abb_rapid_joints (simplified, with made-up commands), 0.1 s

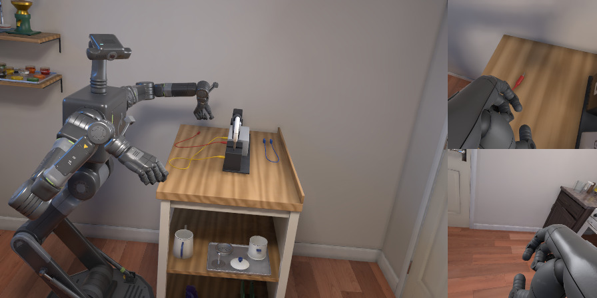R joints -18 61 63 129 74 -87 43, 340 -451 243, 33 26 -91, 88 -42 20, 11, tips 18 28 106, 18 66 108, 6 43 75, -10 40 66, -21 39 60. L joints 27 84 -18 91 55 -98 143, 391 655 121, 50 9 -86, 65 -70 30, 11, tips 17 -28 106, 17 -65 108, 7 -43 74, -10 -40 66, -22 -39 60. Torso joints 306. Base. Camera 586 -1615 812, -4 94 -35, 99 8 9
T_ROB_R: MoveAbsJ [-17.8,61.5,62.8,129.1,73.6,-86.9,42.9], v10, fine, tool0;
T_ROB_R: g_MoveTo 11.3;
T_ROB_R: Set_thumb [17.5,28.2,106.5];
T_ROB_R: Set_index [17.8,65.6,107.6];
T_ROB_R: Set_middle [5.9,43.4,74.6];
T_ROB_R: Set_ring [-9.9,39.9,65.7];
T_ROB_R: Set_little [-21.1,39.1,59.9];
T_ROB_L: MoveAbsJ [26.9,83.9,-17.6,90.9,54.9,-97.5,143.5], v10, fine, tool0;
T_ROB_L: g_MoveTo 11.3;
T_ROB_L: Set_thumb [17.4,-28.1,106.4];
T_ROB_L: Set_index [17.4,-65.4,107.7];
T_ROB_L: Set_middle [6.5,-43.5,74.0];
T_ROB_L: Set_ring [-10.0,-39.9,65.7];
T_ROB_L: Set_little [-21.6,-39.5,59.5];
Set_torso [305.6];
Set_base [0.0,0.0,0.0];

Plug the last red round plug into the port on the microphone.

T_ROB_R: MoveAbsJ [-17.7,61.5,62.8,129.1,73.6,-86.9,42.9], v10, fine, tool0;
T_ROB_R: g_MoveTo 11.1;
T_ROB_R: Set_thumb [17.6,28.2,106.5];
T_ROB_R: Set_index [17.5,66.2,108.0];
T_ROB_R: Set_middle [5.8,43.5,74.7];
T_ROB_R: Set_ring [-10.0,40.0,65.4];
T_ROB_R: Set_little [-20.7,39.1,60.1];
T_ROB_L: MoveAbsJ [27.5,78.9,-21.8,84.0,43.2,-100.5,147.9], v400, fine, tool0;
T_ROB_L: g_MoveTo 11.5;
T_ROB_L: Set_thumb [17.4,-28.0,106.4];
T_ROB_L: Set_index [16.6,-65.8,107.7];
T_ROB_L: Set_middle [6.5,-43.6,74.2];
T_ROB_L: Set_ring [-10.0,-39.8,65.7];
T_ROB_L: Set_little [-21.4,-39.5,59.6];
Set_base [0.2,0.1,0.0];
